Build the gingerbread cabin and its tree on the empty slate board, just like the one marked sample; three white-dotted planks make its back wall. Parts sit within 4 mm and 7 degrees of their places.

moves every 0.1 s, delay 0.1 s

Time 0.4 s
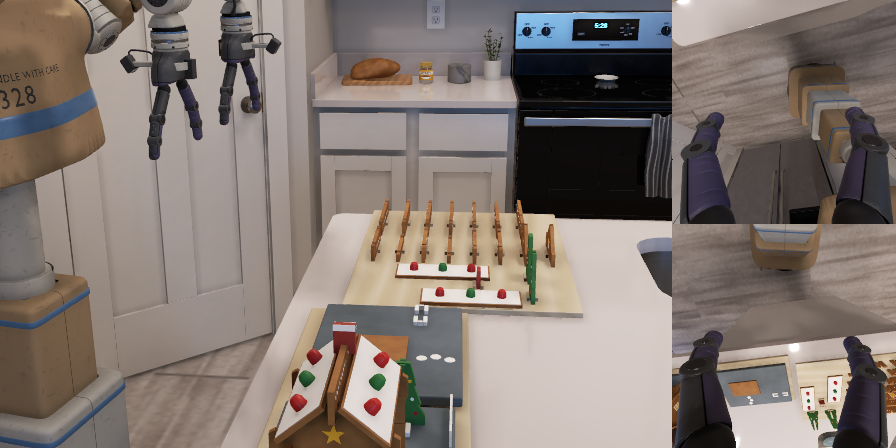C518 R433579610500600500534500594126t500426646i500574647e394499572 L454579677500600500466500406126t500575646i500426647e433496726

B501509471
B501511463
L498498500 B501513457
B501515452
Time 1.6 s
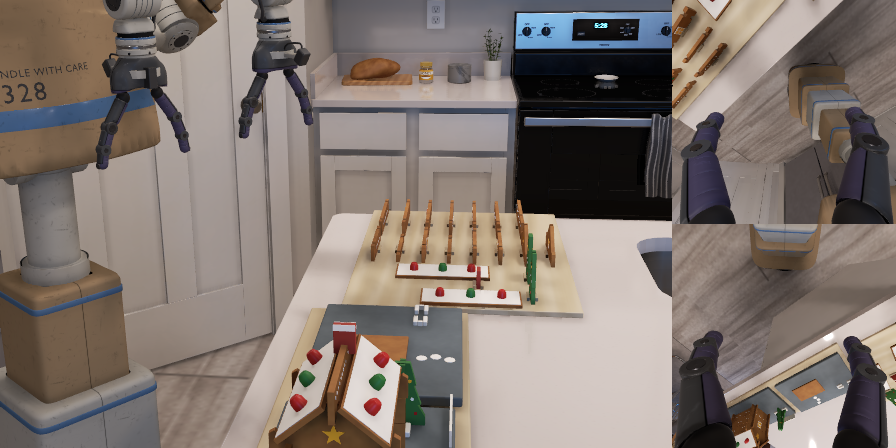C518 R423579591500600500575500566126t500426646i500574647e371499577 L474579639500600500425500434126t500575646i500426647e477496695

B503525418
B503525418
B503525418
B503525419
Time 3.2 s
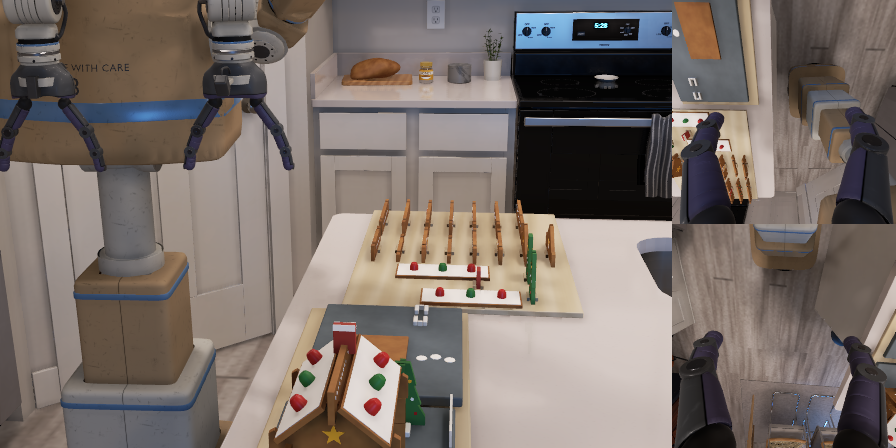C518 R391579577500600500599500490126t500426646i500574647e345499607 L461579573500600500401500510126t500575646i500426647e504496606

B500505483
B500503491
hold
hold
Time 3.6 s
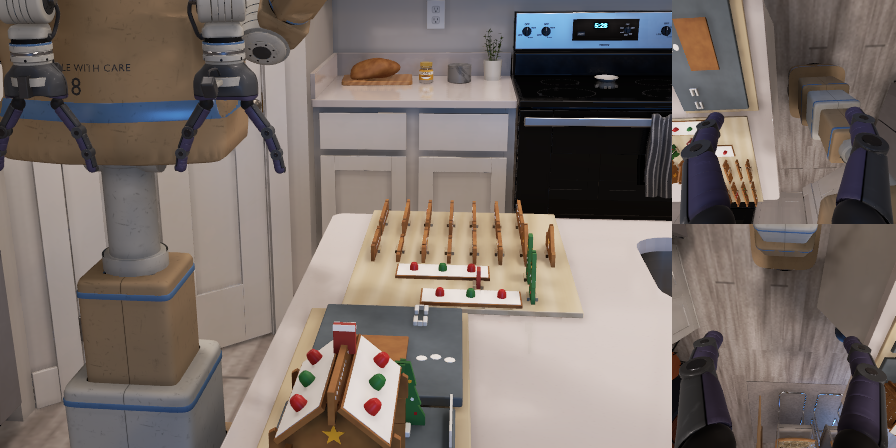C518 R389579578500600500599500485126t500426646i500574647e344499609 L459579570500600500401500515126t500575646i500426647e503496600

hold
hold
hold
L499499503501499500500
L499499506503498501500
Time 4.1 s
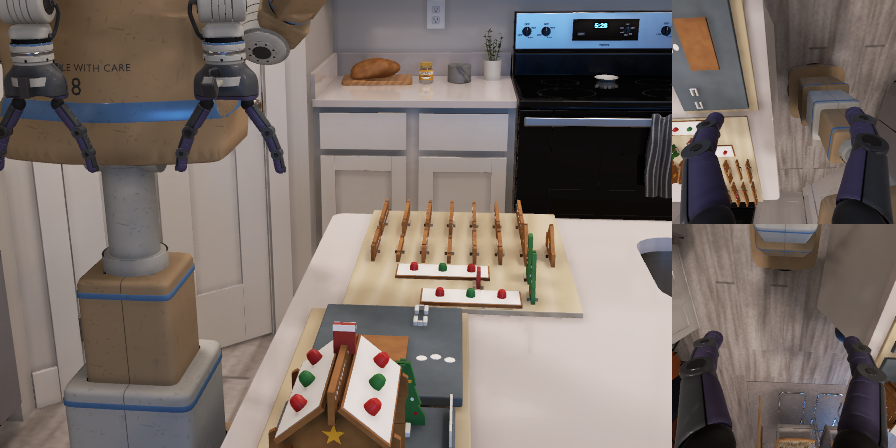C518 R389579578500600500599500485126t500426646i500574647e345499609 L459579570500600500401500515126t500575646i500426647e503496600

L500500509505497502500
L500500512506495502500
L499500515509494503500
L499499518511492503500e507511496
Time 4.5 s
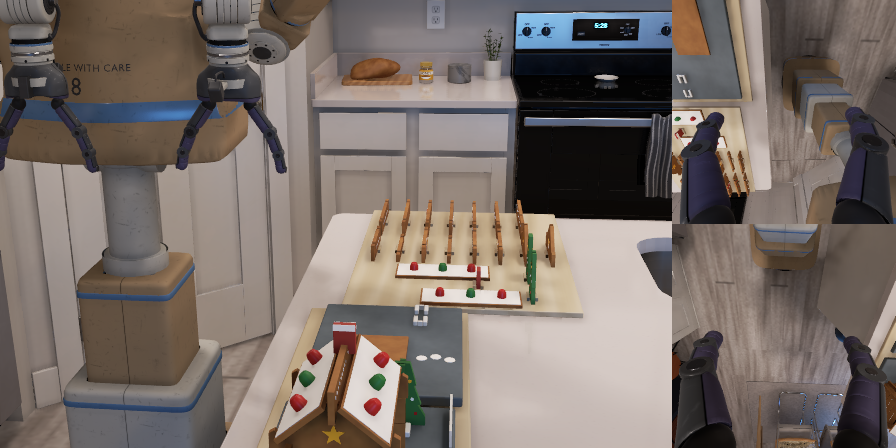C518 R389579578500600500599500485126t500426646i500574647e345499609 L459580574496600508400495508126t500575646i500426647e505497600

L499498521513491504500e509514496
L498497524516490505500e510515496
L498494526519488505500e511515497
L498491528521487505500e512517498
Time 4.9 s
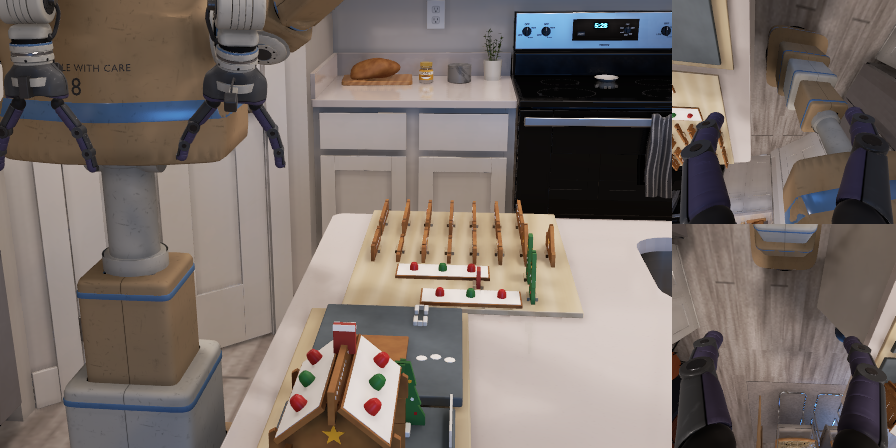C518 R389579578500600500599500485126t500426646i500574647e345499609 L458579584486595528401488492126t500575646i500426647e509503599

L497488530524485506500e514520499
L494485529526483506500e515523499
L492484523525482504500e513525497
L489491513519483501500e507524495
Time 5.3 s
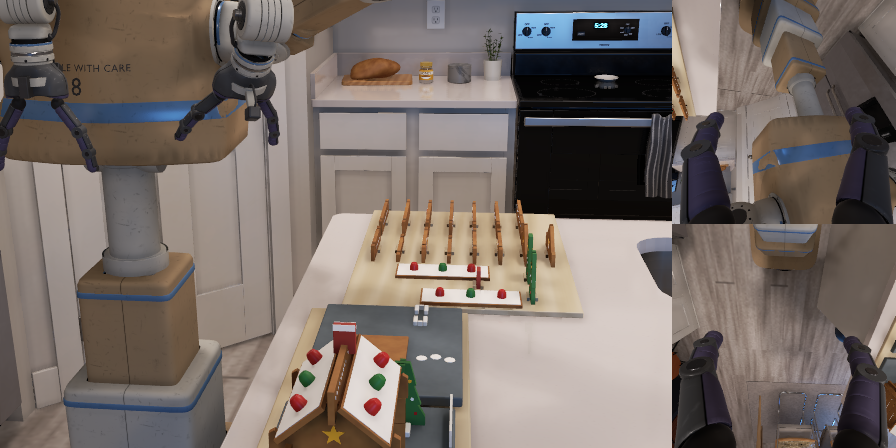C518 R389579578500600500599500485126t500426646i500574647e344499609 L456573596467578553408486463126t500575646i500426647e516511600

L484501502511485497500e502522492
L480509494503486495500e495521489
L477512488499486494500e495521488
L474513485497484494500e493522488
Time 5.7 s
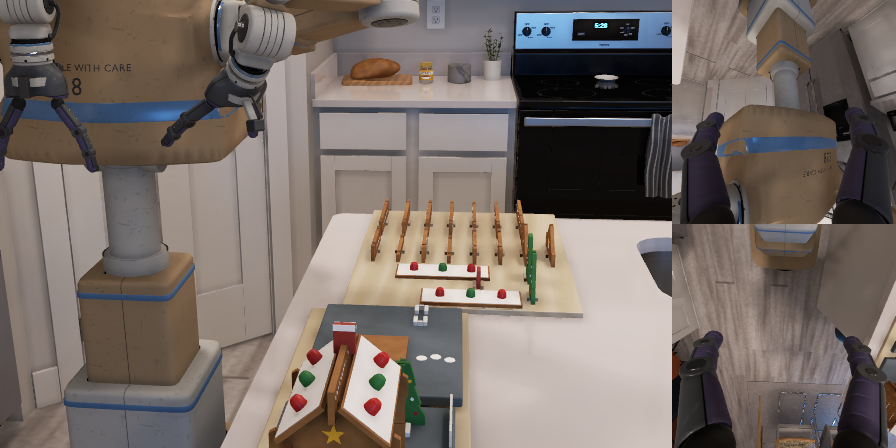C518 R389579578500600500599500485126t500426646i500574647e344499609 L450574596458571556417495444126t500575646i500426647e518521597

L472511483497481496500e495523491
L471508482498478498500e497526493
L469506480499475500500e496529495
L469503477501472502500e498531495
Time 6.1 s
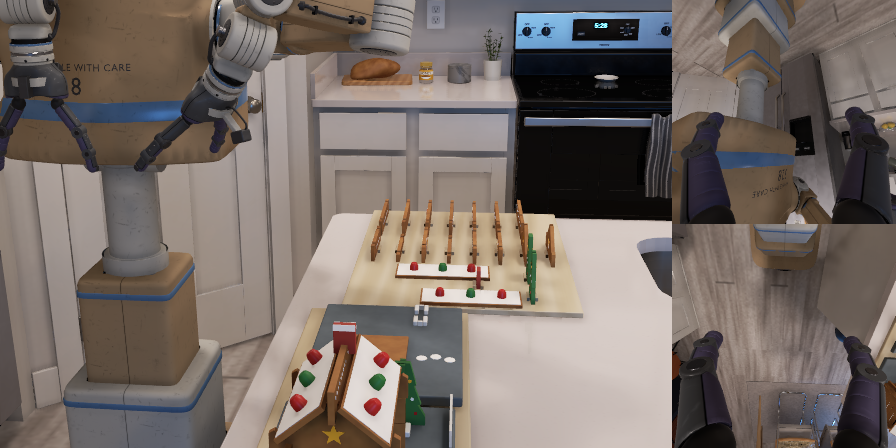C518 R389579578500600500599500485126t500426646i500574647e344499609 L437580586448576539439499421126t500575646i500426647e516531593

L470498474503469504500e498532498
L473495471506467506500e498533500
L477492467509464508500e499534503
L483489463511461510500e501534507
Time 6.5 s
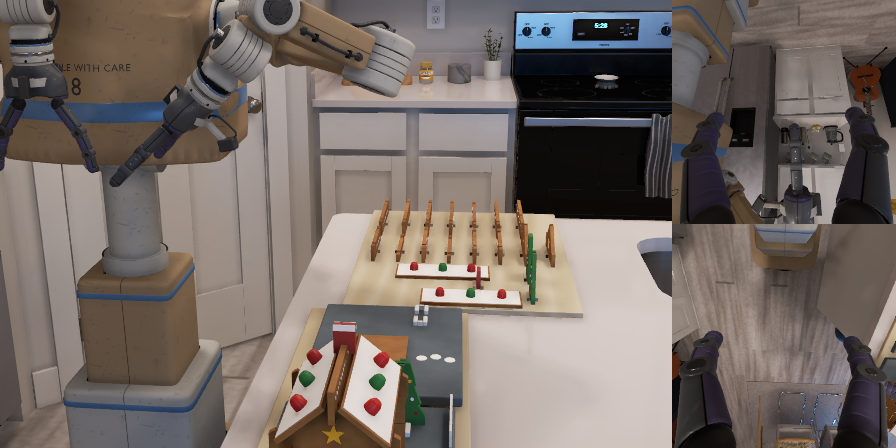C518 R389579578500600500599500485126t500426646i500574647e344499609 L425579572430569516483505402126t500575646i500426647e514545591

L492488459514458513500e502536511
L502487455517455516500e503538515
L514488453520454517500e504536518
L528491450522451520500e504536521
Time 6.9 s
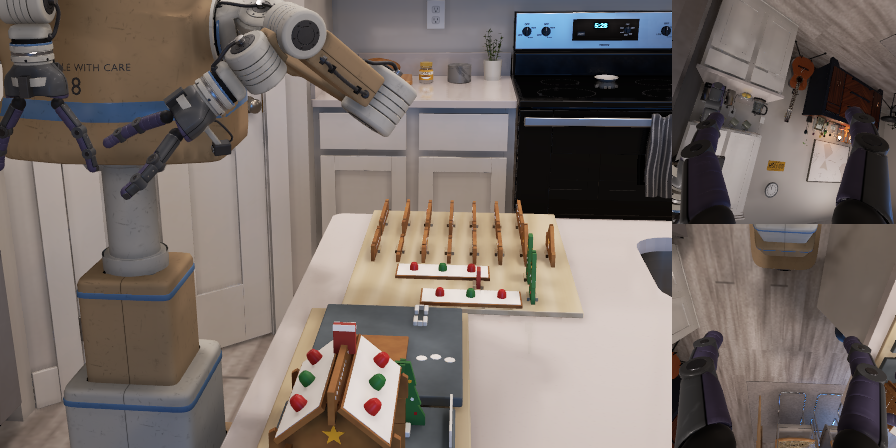C518 R389579578500600500599500485126t500426646i500574647e344499609 L424574552418554480541531414126t500574646i500426647e515560596

L544495449523449523500e505536526
L560501453524448525500e505534530
L576507458524446527500e506531533
L593514466523444528500e507528537
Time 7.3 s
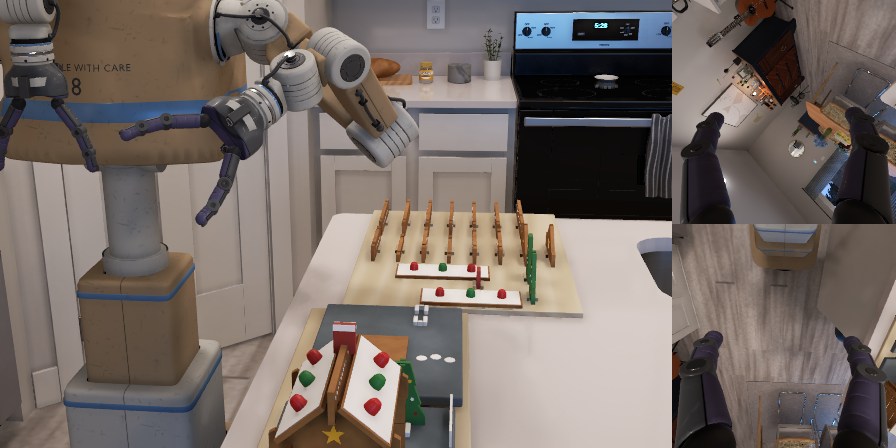C518 R389579578500600500599500485126t500426646i500574647e344499609 L448574530433540437564574479126t500574646i500426647e517575607

L606519480520443529500e506525540
L621523495518439530500e507522544
L630519511513437530500
L640492517500435533500
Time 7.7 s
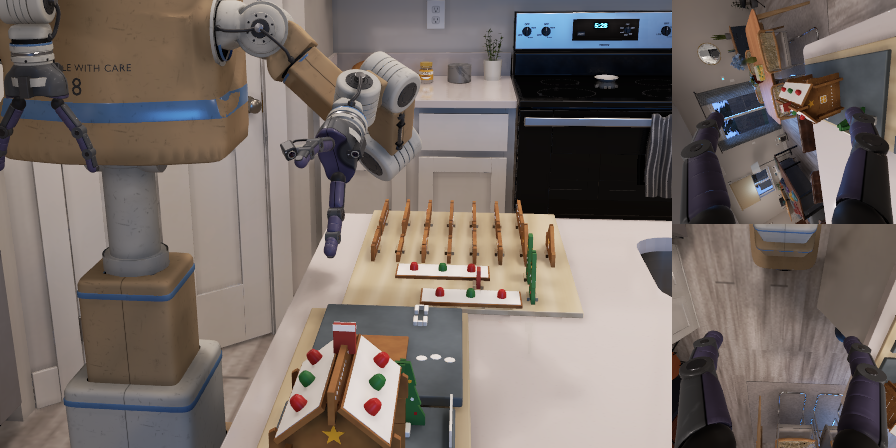C518 R389579578500600500599500485126t500426646i500574647e344499609 L498583524483542411512590541126t500574646i500426647e520586625

L650436515479435539500
L637391522459443543500e487505479
L615388542448454545500e471509461
L590421565447464543500e458512455
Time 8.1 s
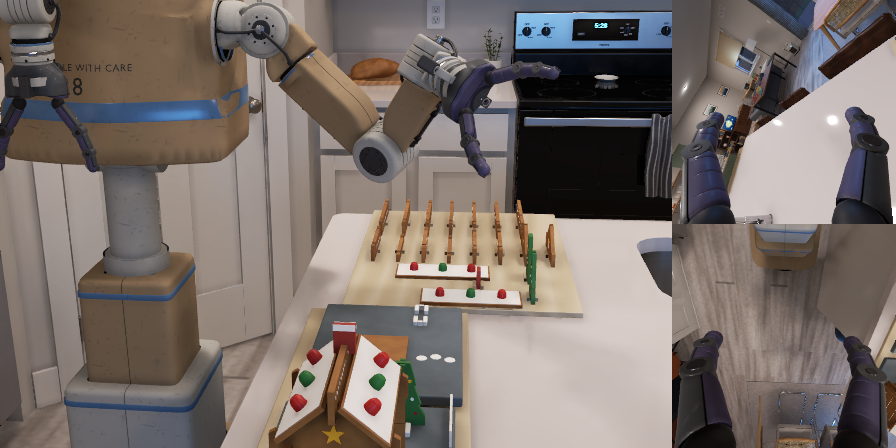C518 R389579578500600500599500485126t500426646i500574647e344499609 L555558533539520410443582493126t500575646i500426647e519588629

L579461581448467544500e451509452
L565506583452470545500e448502452
L548543576456473546500e446493452
L529565560465476540500e447483455
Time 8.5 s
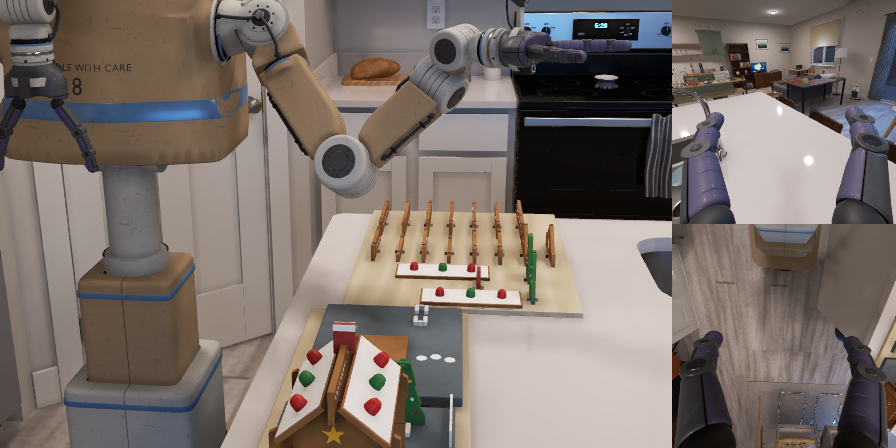C518 R389579578500600500599500485126t500426646i500574647e344499609 L591541566576496435435500424126t500575646i500426647e502590608

L516560544481478521500e455478463
L511532531503481499500e471481475
L511510526517482488500e484484483
L511500526524482486500e489485487
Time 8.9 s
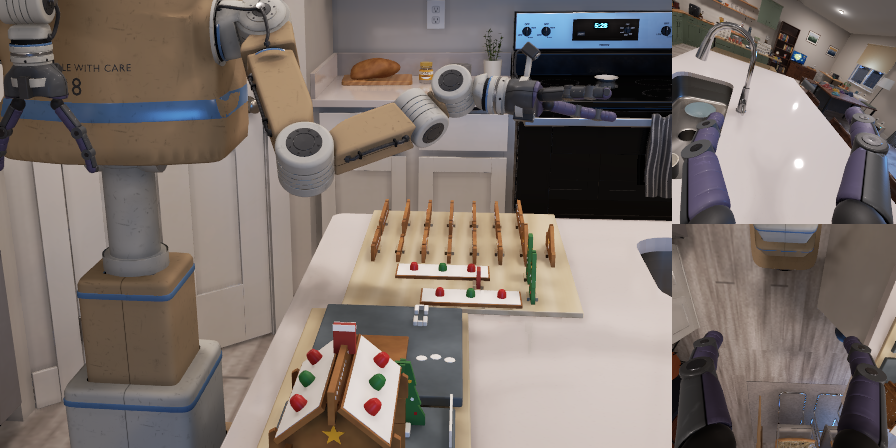C518 R389579577500600500599500485126t500426646i500574647e344499609 L600564586592505460465460415126t500575646i500426647e486583592

L509498525526482487500e492484488
L506499525527481490500e493484489
L503502524527481494500e493485490
L501505523527483498500e495483489
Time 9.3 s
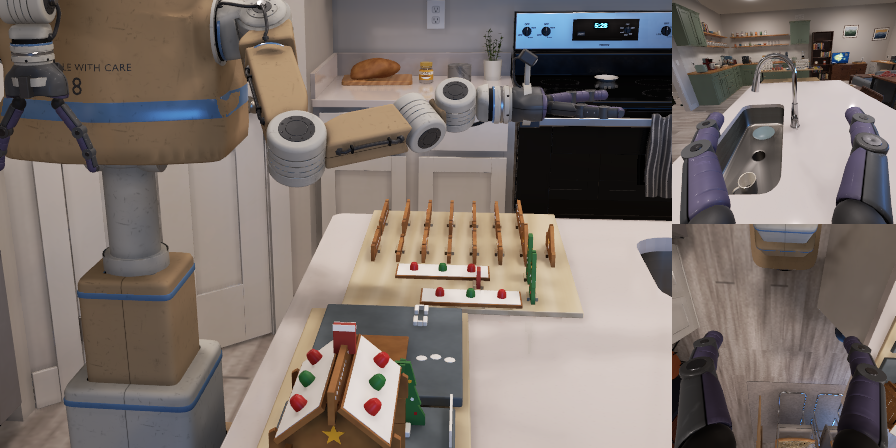C518 R389579578500600500599500485126t500426646i500574647e344499609 L605566599599498489490506401126t500575646i500426647e482577588

L499508522525484503500e497480488
L497513518521487510500e498475487
L494519511515492517500e499467485
L490522502507497521500e501460485
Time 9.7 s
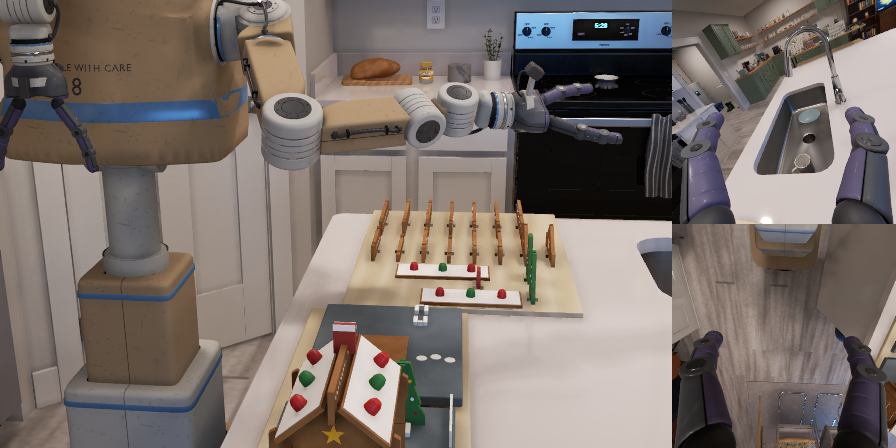C518 R389579578500600500599500485126t500426646i500574647e344499609 L604572608599509511506540408126t500575646i500426647e481570583

L487522493500502523500e503456487
L485519485496507521500e505455490
L483515480494509519500
L482511478494510517500
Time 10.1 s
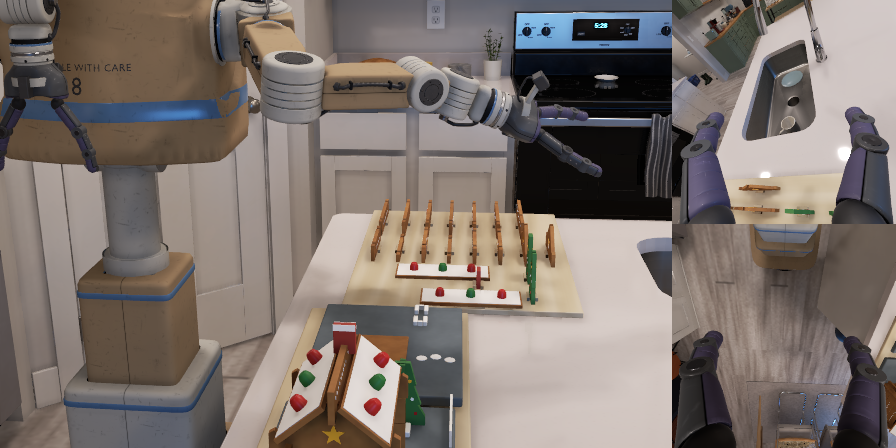C518 R389579578500600500599500485126t500426646i500574647e344499609 L599583602592539505488538408126t500575646i500426647e482552578

L482506476493511515500e507465498
L482502475492511512500e507464500
L482498476492511510500e507467502
L482495477492511508500e506472503
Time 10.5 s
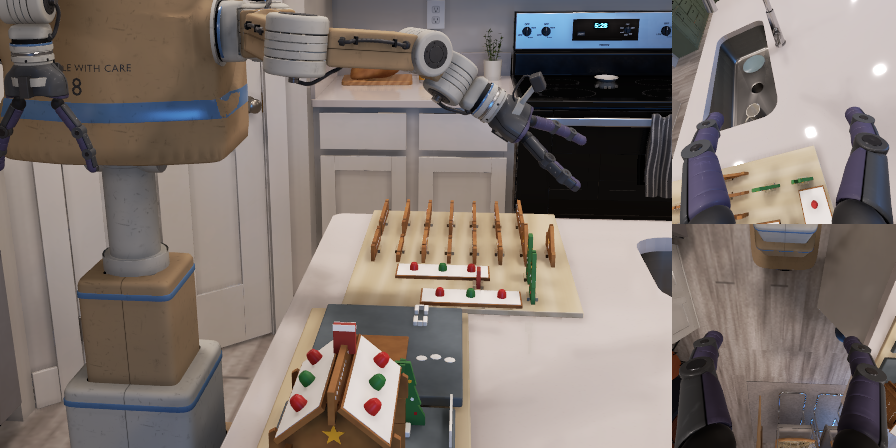C518 R389579578500600500599500485126t500426646i500574647e344499609 L591586590582556485467524409126t500575646i500426647e484537577

L484492479492510506500e506476504
L486491481492509505500e507478505
L488491483493508504500
L489490486494507503500
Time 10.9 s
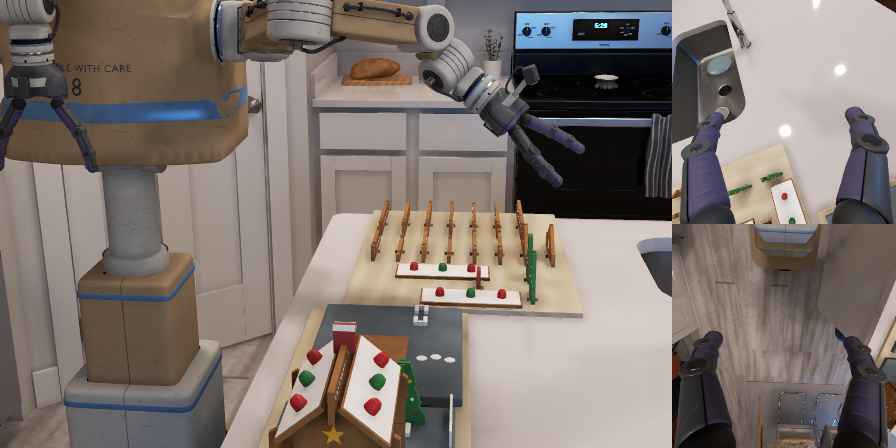C518 R389579578500600500599500485126t500426646i500574647e344499609 L585584580573559467453509412126t500575646i500426647e485525578

L491491489494506502500
L493492492495504502500
L495493494497503501500
L496494497498502500500
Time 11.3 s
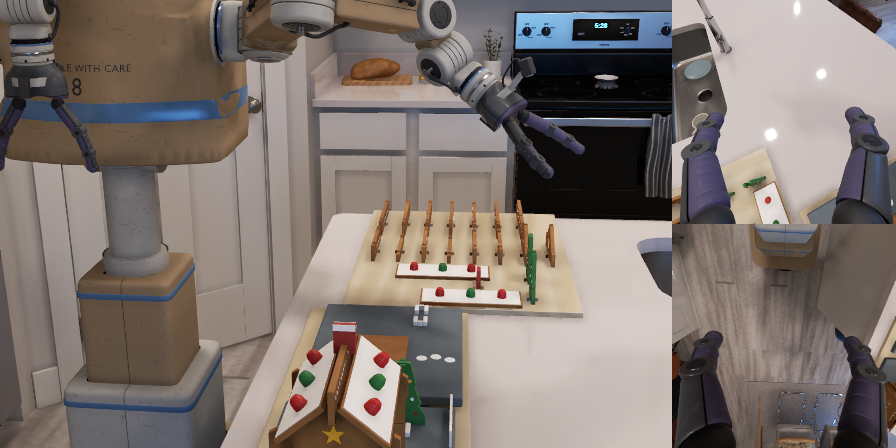C518 R389579578500600500599500485126t500426646i500574647e344499609 L582581574569558457446502416126t500575646i500426647e487520580

hold
hold
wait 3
L498497502
L497496503
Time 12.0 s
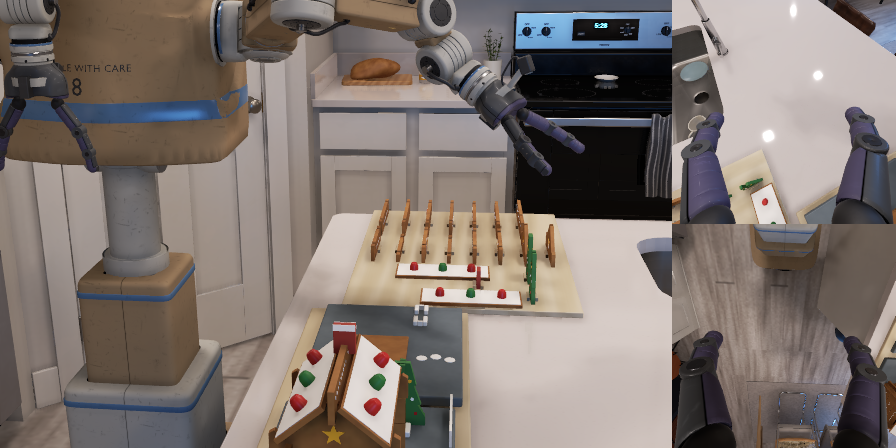C518 R389579578500600500599500485126t500426646i500574647e344499609 L581580573569558456445501416126t500575646i500426647e487519580

hold
hold
hold
L500500507500498501500t500492500i500508500
L500502513501495502500t500488500i500512500
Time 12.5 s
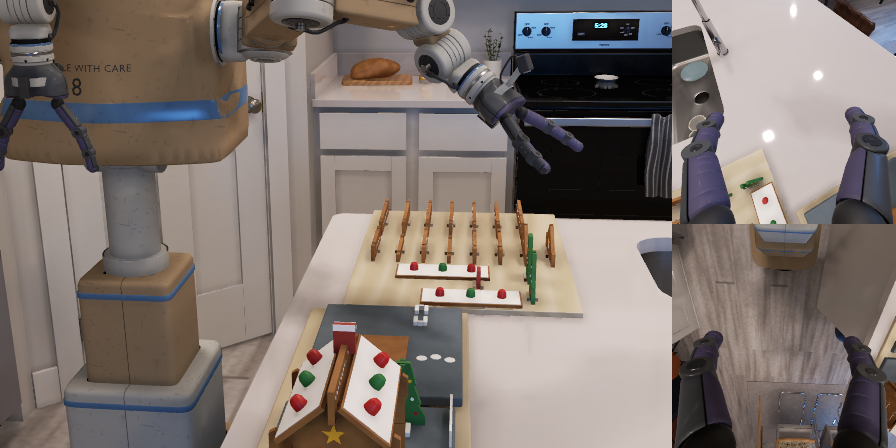C518 R389579578500600500599500485126t500426646i500574647e344499609 L581579574569558456445501416126t500574646i500426647e486519580

L499503518501492502500t500489500i500511500e494502498
L499505521501489503500t500492500i500511500e493502498
L499507525502487504500t500494500i500511500
L499509530502485504500t500495500i500511500
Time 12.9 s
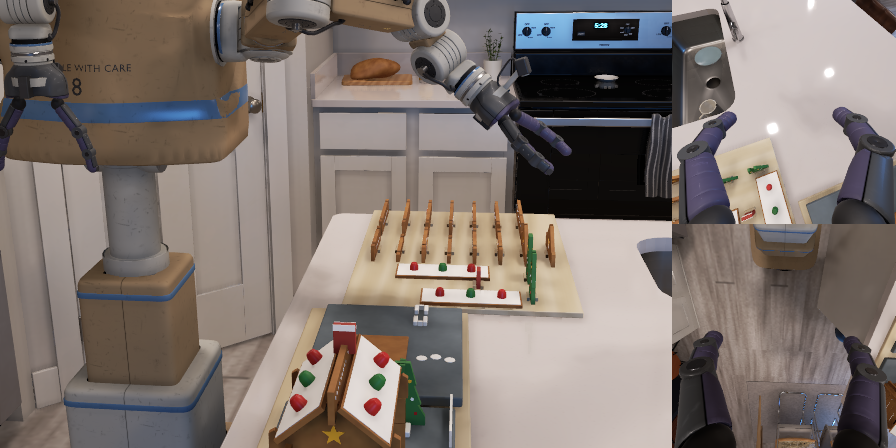C518 R389579578500600500599500485126t500426646i500574647e344499609 L581582581571561466457500410102t500560647i500442647e485519580

L499511536502482505500t500494500i500511500
L498514541502479507500t500493500i500511500
L496515543502477507500t500492500i500511500
L496515542502478507500t500492500i500511500
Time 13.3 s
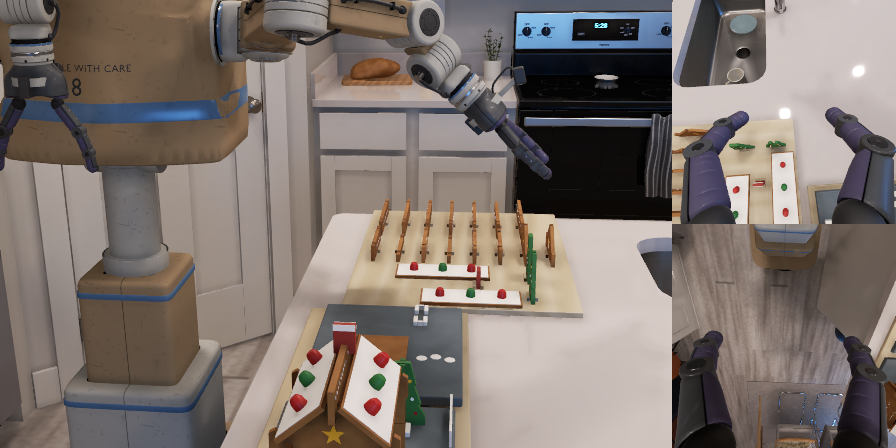C518 R389579578500600500599500485126t500426646i500574647e344499609 L580588596572568485481499402083t500553647i500454647e484522579

L495516542501478507500t500492500i500512500
L495517544500477507500t500492500i500512500e514506502
L494517542499477507500t500492500i500512500e515501503
L492517542499477507500t500489500i500513500e519503505
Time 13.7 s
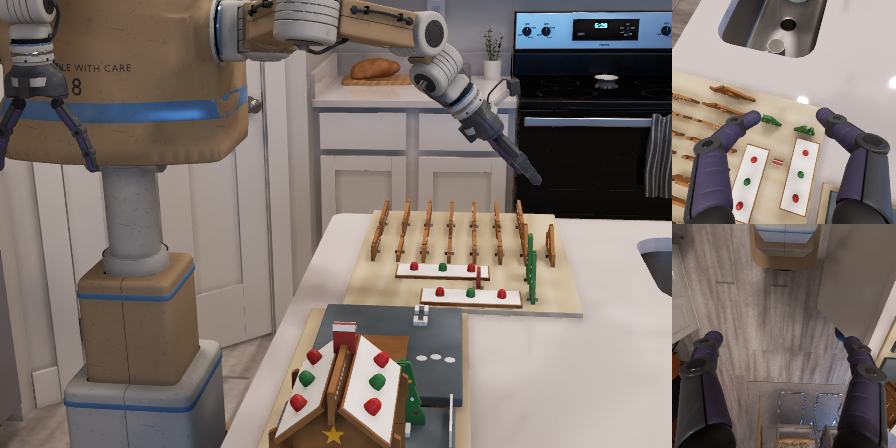C518 R389579578500600500599500485126t500426646i500574647e344499609 L577597617564576512519500402056t500542647i500469647e488526579

L491518542498477508500t500488500i500506500e521506505
L491517542498477507500t500488499i500506499e525506508
L490518541497478507500t500487499i500504499
L489518540496478506500t500497499i500507498
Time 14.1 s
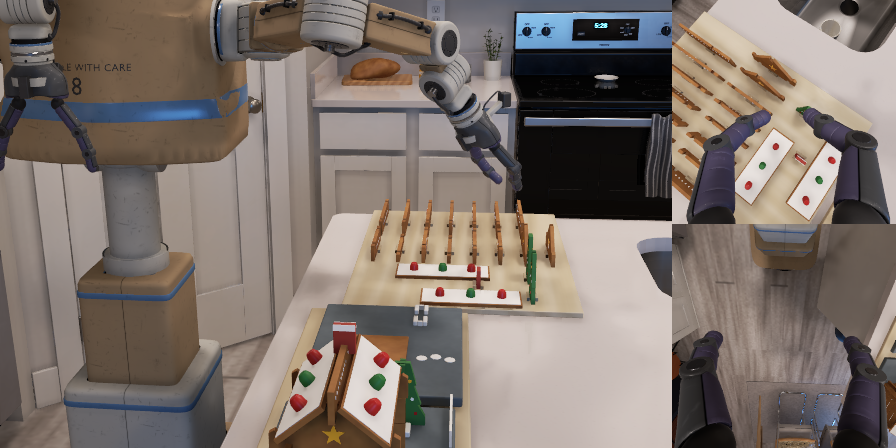C518 R389579578500600500599500485126t500426646i500574647e344499609 L573606635548583529551500414032t500527646i500479647e498527582

L489519540496477506500t500492497i500518494
L488519539495478506500t500498500i500502500
L487520539495478505500t500490498i500509497
L487521537495478504500t500500502i500491503
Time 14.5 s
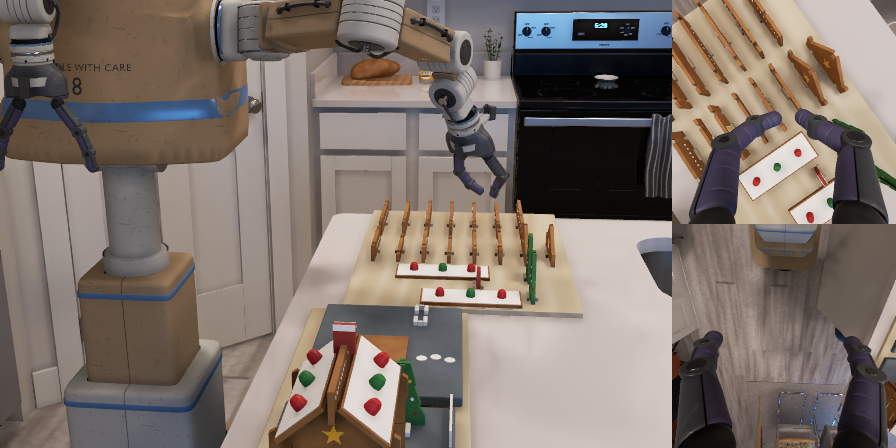C518 R389579578500600500599500485126t500426646i500574647e344499609 L566615652529589536577500437015t500520645i500489644e511529590

L486522537494478504500t500501501
L486521535494479503500i500492503
L488520530495482502500
L489519525495485502500
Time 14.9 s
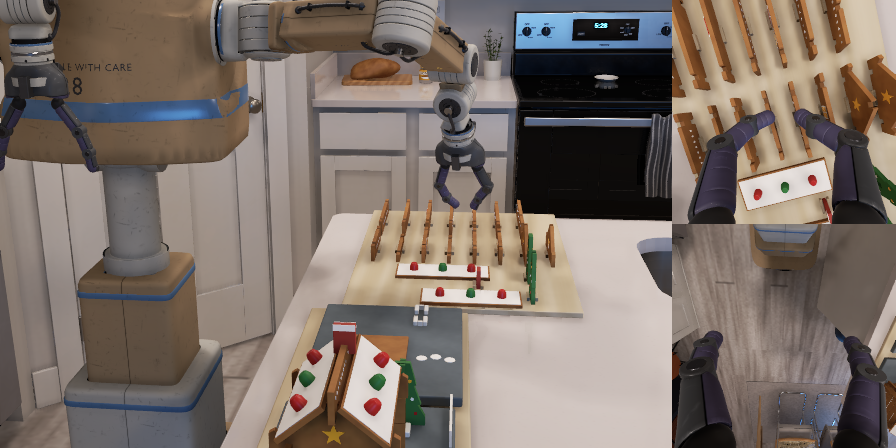C518 R389579578500600500599500485126t500426646i500574647e344499609 L560626667513593535594500465021t500519646i500482646e525532601

L491517520496488501500
L493515515497491501500
L495512511498494500500
L496509507499496500500
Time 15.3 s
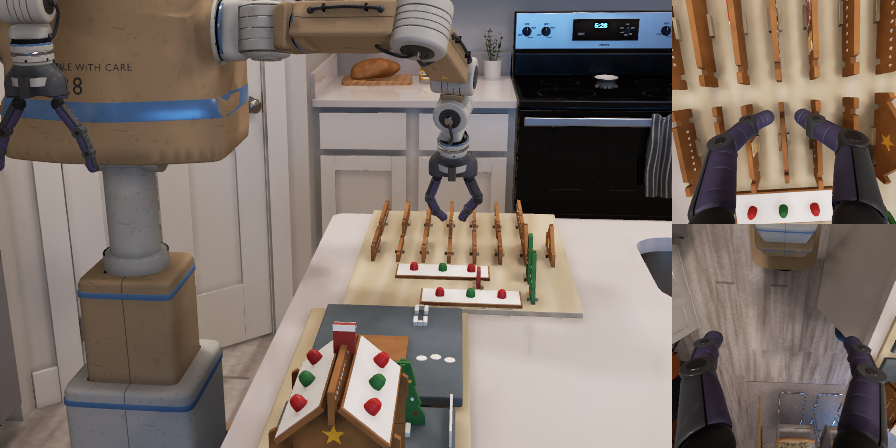C518 R389579578500600500599500485126t500426646i500574647e344499609 L556633674506595531598500481021t500519646i500482647e532535612

L497505504
L499500502
hold
hold
L499503501
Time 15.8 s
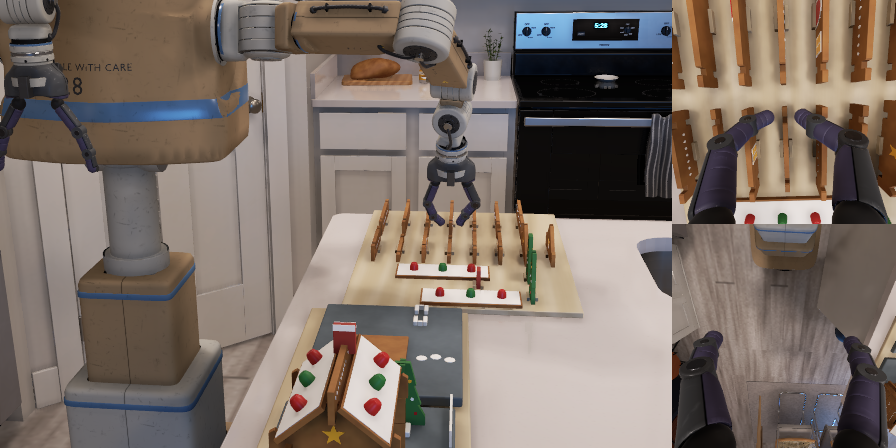C518 R389579578500600500599500485126t500426646i500574647e344499609 L556636676505595531599500484021t500519646i500482647e534536615

L499508501
L499512501
L499513501
L499512501499500499500
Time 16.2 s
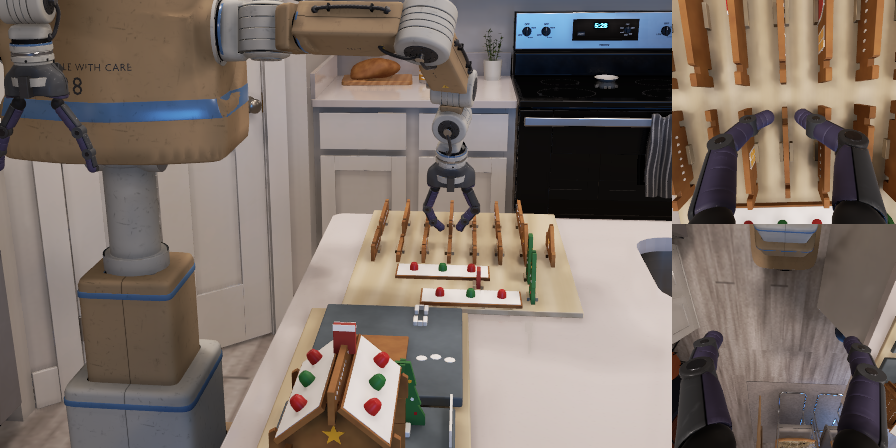C518 R389579578500600500599500485126t500426646i500574647e344499609 L556640676505595531599500484021t500519646i500482647e535537616

L499509501
L499504501
hold
hold
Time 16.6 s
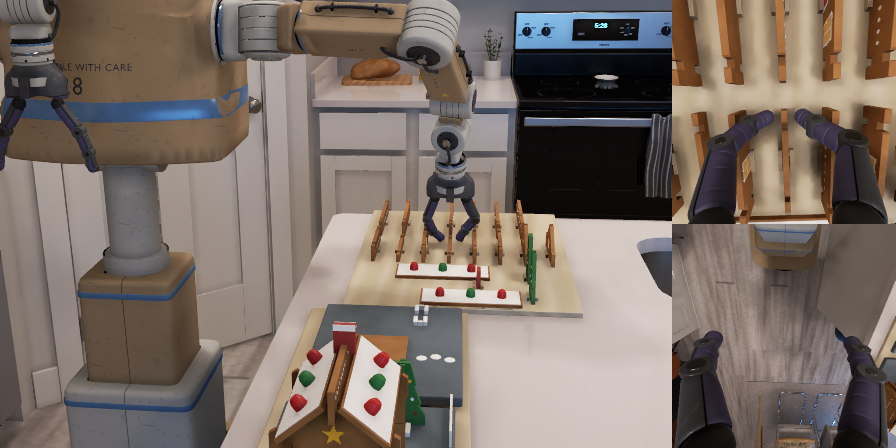C518 R389579578500600500599500485126t500426646i500574647e344499609 L556644676505595530599499484021t500519646i500482647e536538619

Lt500496501i500505500
hold
Lt500495500i500506500
Lt500494500i500506500
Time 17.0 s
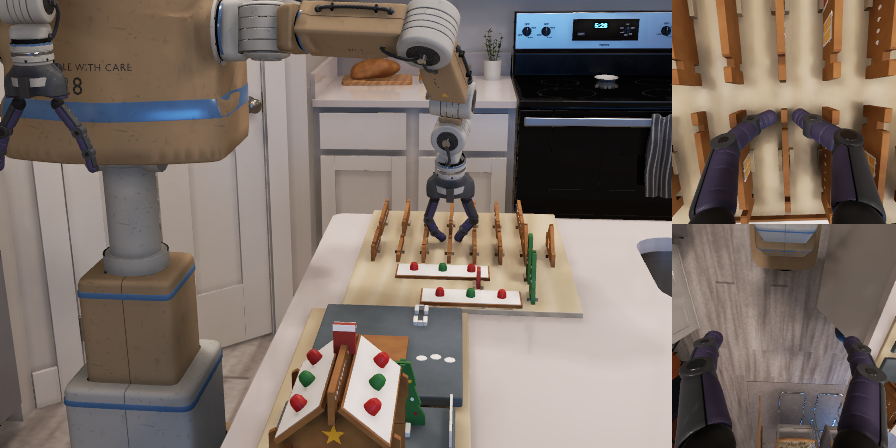C518 R389579578500600500599500485126t500426646i500574647e344499609 L556644676505595530599499484014t500516646i500486647e536538619

Lt500494500i500506500
Lt500495500i500506500
Lt500499499i500502499
Lt500496498i500506497
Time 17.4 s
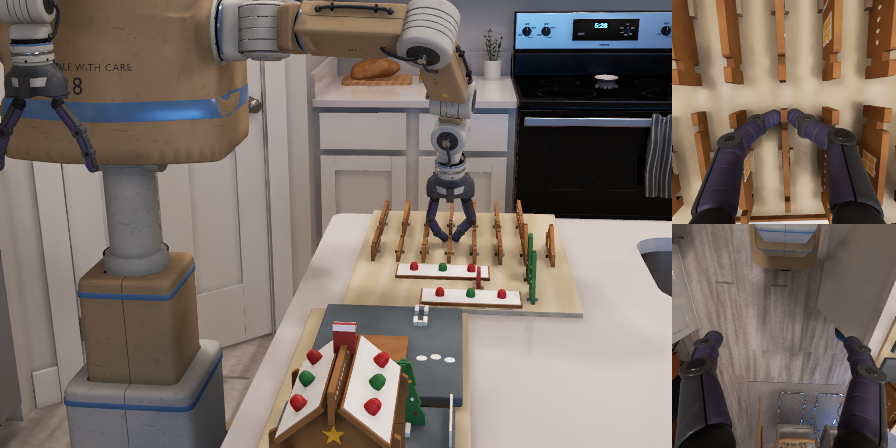C518 R389579578500600500599500485126t500426646i500574647e344499609 L556644676505595530599499484004t500511647i500490648e536538619

Lt500492497i500511495
Lt500490496i500513494
Lt500491496
L499494501i500514494
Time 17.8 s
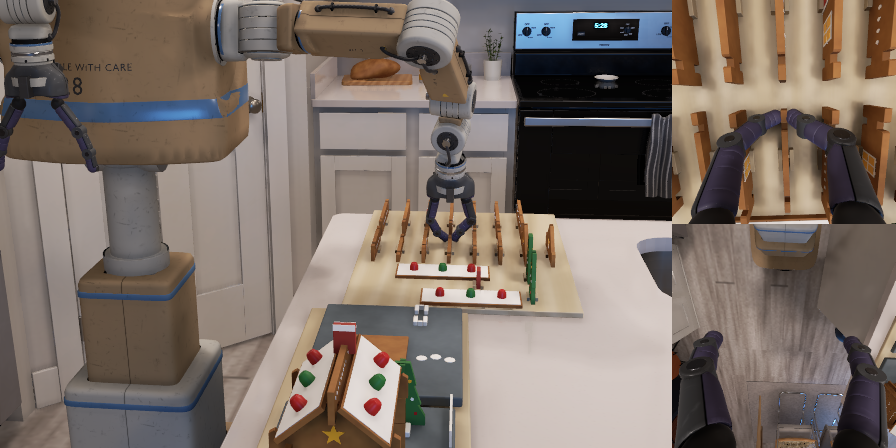C518 R389579578500600500599500485126t500426646i500574647e344499609 L556644676505595530599499484002t500510646i500491647e536538619

L499490501
L499487501
L499484502
L499485501
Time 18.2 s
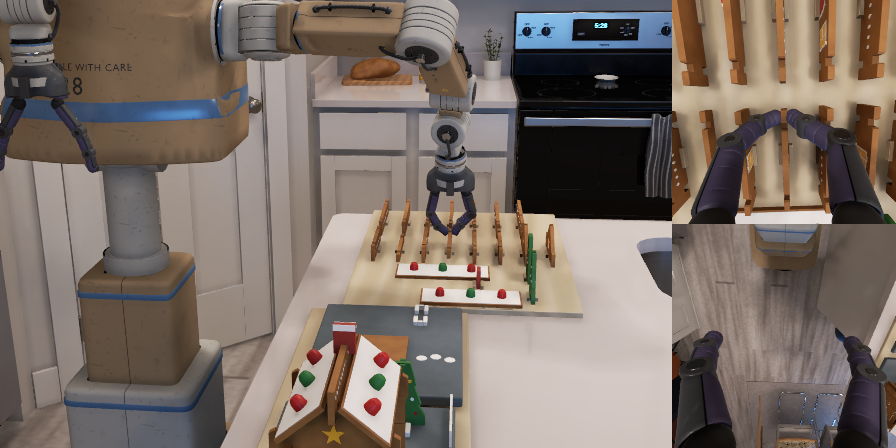C518 R389579578500600500599500485126t500426646i500574647e344499609 L556640676506595530599499484002t500510646i500491647e535537617

L499488501
L499493501
hold
hold
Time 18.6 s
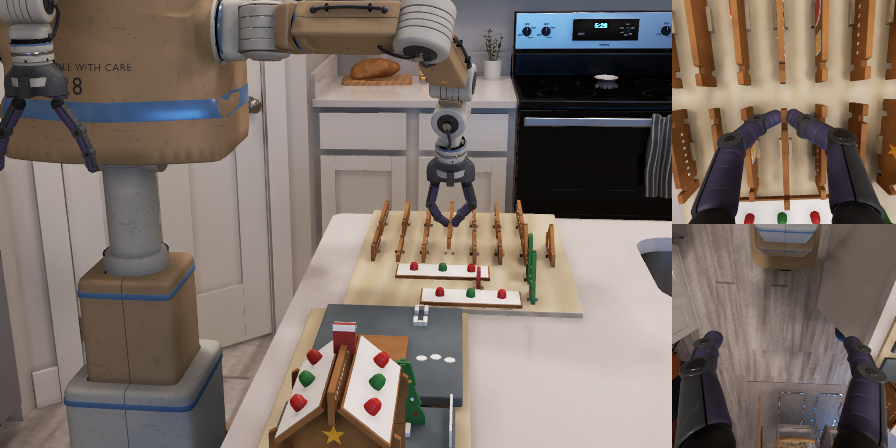C518 R389579578500600500599500485126t500426646i500574647e344499609 L556636676505595530599499484002t500510646i500491647e534536615

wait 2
L497494495500503500500
L494490486500506500500
L490489472500511501500
L487490459500516501500
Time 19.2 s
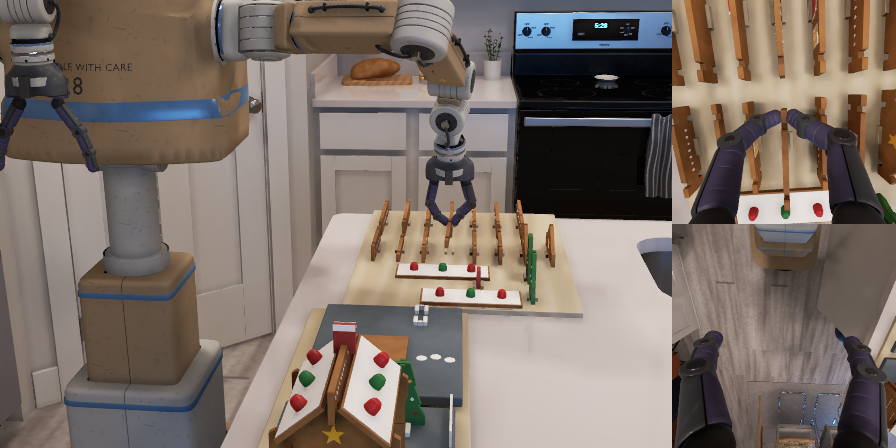C518 R389579578500600500599500485126t500426646i500574647e344499609 L555635673507595530598499480002t500510646i500491647e532535611

L483492447500520500500
L481493438499524500500
L479494434499526501500
L479495434500526501500e448487469
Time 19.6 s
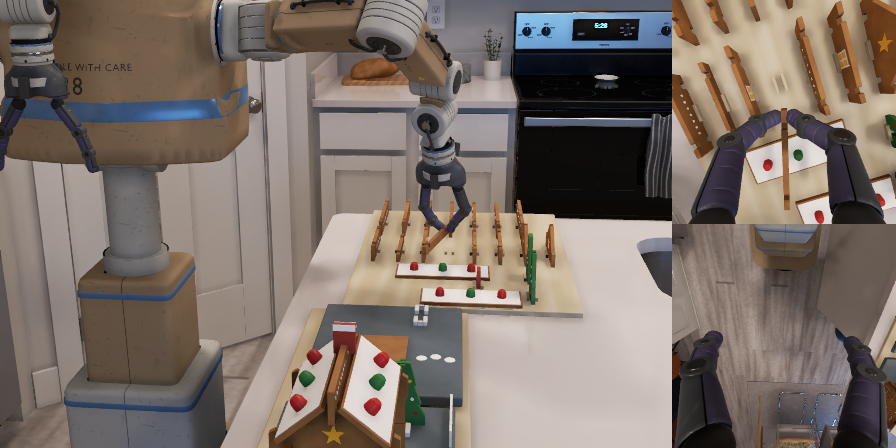C518 R389579577500600500599500485126t500426646i500574647e344499609 L549631649515595526587500451002t500510646i500491647e517530594

L480496434500525501500
L480497433500526501500
L480498433500526501500
L479498433499526501500
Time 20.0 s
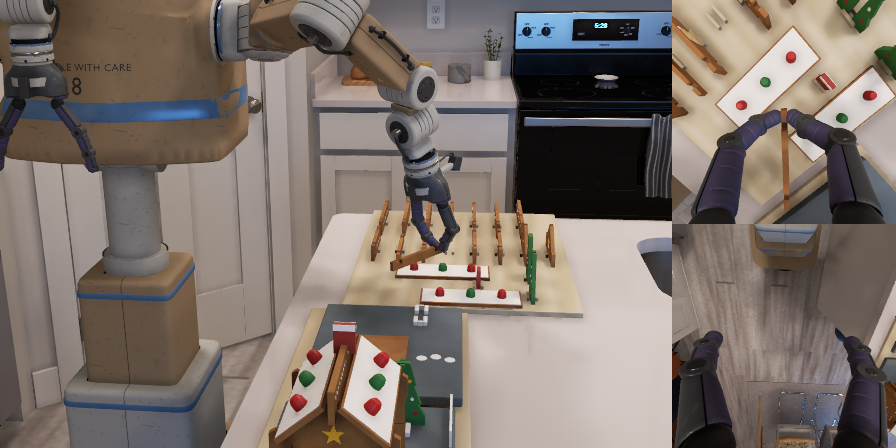C518 R389579578500600500599500485126t500426646i500574647e344499609 L542630618523595519561501421002t500510646i500491647e493525581

L479499432499526501500e462495495
L480500433500526501500
L480500433500526501500
L480501436500525501500
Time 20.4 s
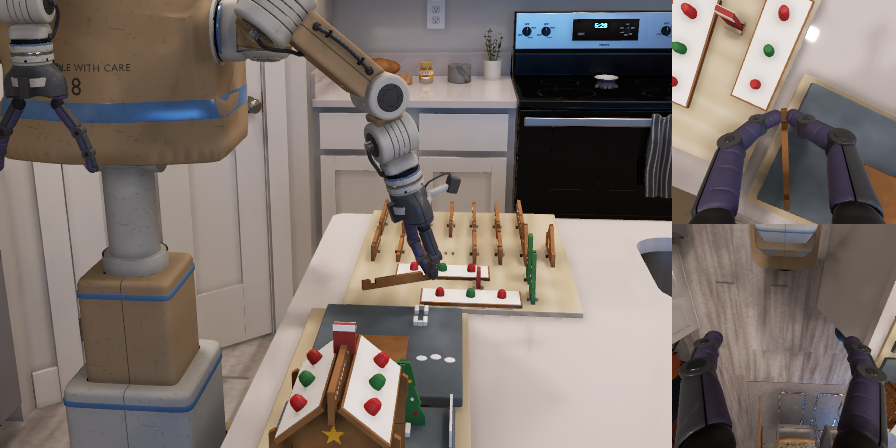C518 R389579578500600500599500485126t500426646i500574647e344499609 L534630587527596509526502403002t500510646i500491647e475524577

L483502445499522501500
L487503456499518500500
L491504470499512500500
L494504483499507500500
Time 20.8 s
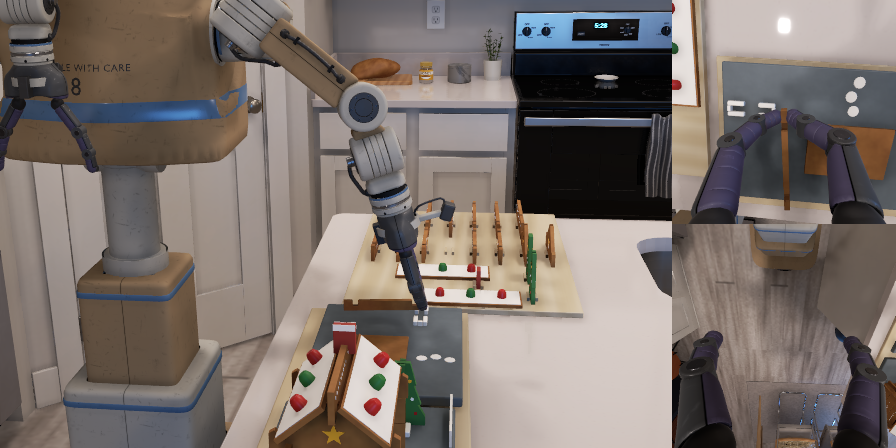C518 R389579578500600500599500485126t500426646i500574647e344499609 L528632561528596501493503400002t500510646i500491647e468527576

L497501492
L498499499499501500500
hold
hold
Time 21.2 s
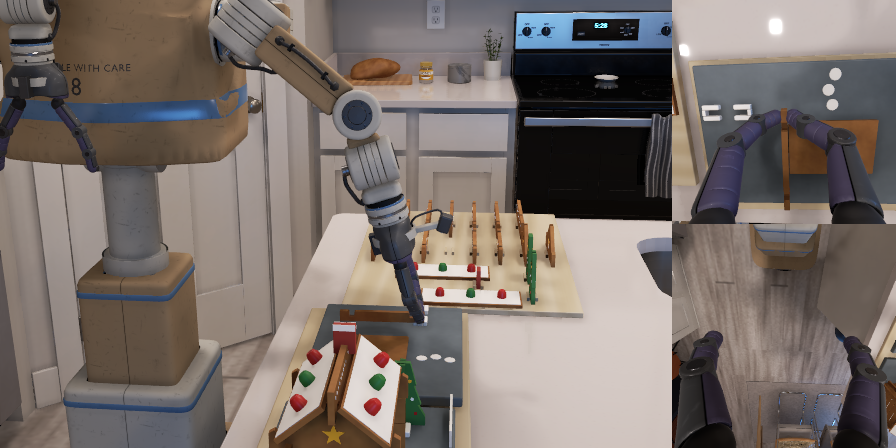C518 R389579578500600500599500485126t500426646i500574647e344499609 L527633556528596498486502401002t500510646i500491647e468529576

L500502502
L500506502
L500508502
L500507502e501513499
